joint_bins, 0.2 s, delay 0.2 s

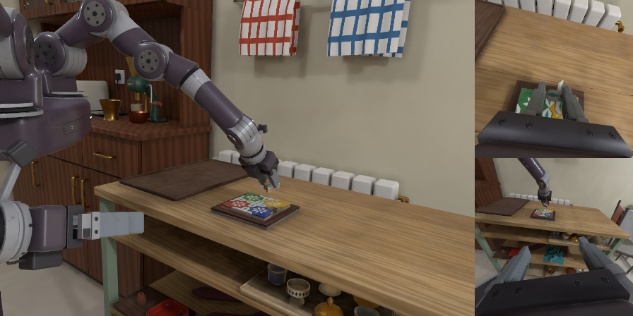R joints 84 72 -6 125 -124 -68 153, 247 -331 910, 70 66 -26, 71 -64 28, 94. L joints -19 54 63 16 117 -43 108, 625 136 831, 51 47 -73, 68 -74 0, 33. Torso joints 736. Base. Camera 324 -826 1120, 20 95 -22, 98 -20 4

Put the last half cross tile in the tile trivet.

128 128 128 128 128 128 128 255 118 149 104 126 136 120 126 62 129 128 128 128
